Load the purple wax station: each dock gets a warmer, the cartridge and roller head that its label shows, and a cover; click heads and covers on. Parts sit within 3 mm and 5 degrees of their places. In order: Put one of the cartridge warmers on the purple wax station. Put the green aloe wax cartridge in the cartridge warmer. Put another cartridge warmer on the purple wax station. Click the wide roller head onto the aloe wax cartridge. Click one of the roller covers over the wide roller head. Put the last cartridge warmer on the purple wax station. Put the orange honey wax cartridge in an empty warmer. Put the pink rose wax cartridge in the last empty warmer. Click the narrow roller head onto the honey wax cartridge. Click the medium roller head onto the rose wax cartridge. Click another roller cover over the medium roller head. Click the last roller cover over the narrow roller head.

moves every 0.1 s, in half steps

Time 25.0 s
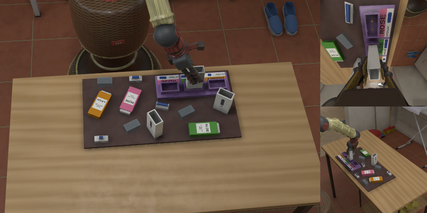C560 R548877506543590505490499599031e483752579

R497506500
R499504502
R499504502
R497506503
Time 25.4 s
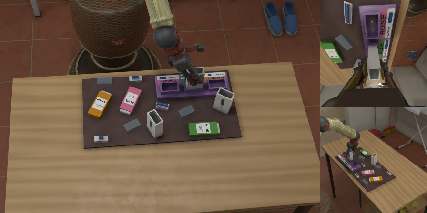C560 R548879506543590505490499600031e484752578

R496506502
R496506502
R497506503
R497506503
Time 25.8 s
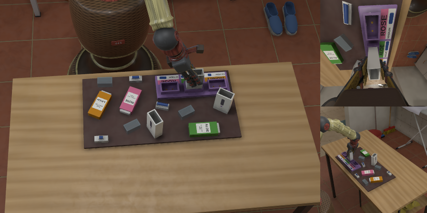C560 R548881506543590505490499600031e484753578

R497502503
hold
hold
R497496500
hold
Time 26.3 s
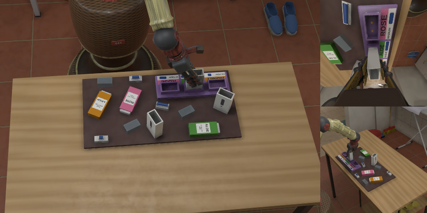C560 R548881506543590505490499600031e484753577

hold
hold
R497496503500500500515
hold
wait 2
